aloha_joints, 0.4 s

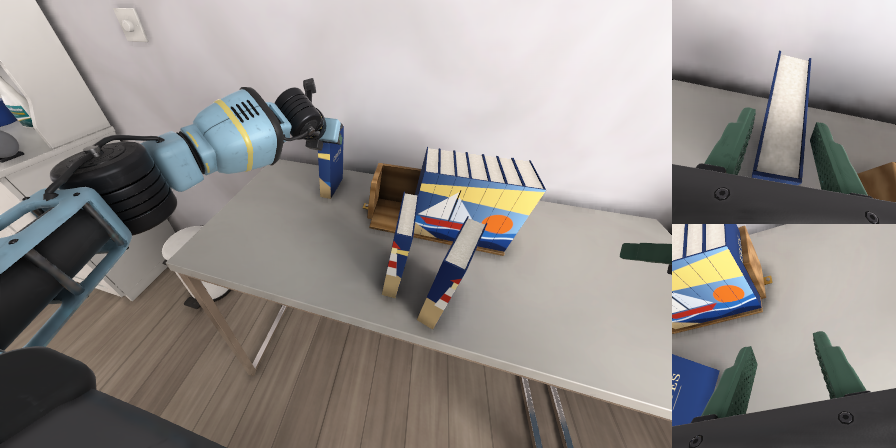R joints 130 71 -84 133 -120 78 66, 522 -302 227, 73 -1 -68, -2 -100 0, 52. L joints 119 25 -84 54 -126 46 40, 840 242 176, 82 -1 -57, -2 -100 0, 51. Torso joints 359. Base. Head 17 42. Camera 210 25 466, 71 22 -67, 30 -96 0
[2.069, 0.440, -1.473, 0.947, -2.207, 0.799, 0.705, 0.46, 2.274, 1.236, -1.471, 2.318, -2.087, 1.357, 1.147, 0.47, 0.359, 0.000, 0.000, 0.000, 0.301, 0.738]

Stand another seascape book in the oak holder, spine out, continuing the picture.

[2.052, 0.422, -1.523, 0.907, -2.204, 0.739, 0.727, 0.46, 2.277, 1.236, -1.469, 2.318, -2.084, 1.359, 1.145, 0.47, 0.358, 0.000, 0.000, 0.000, 0.301, 0.738]
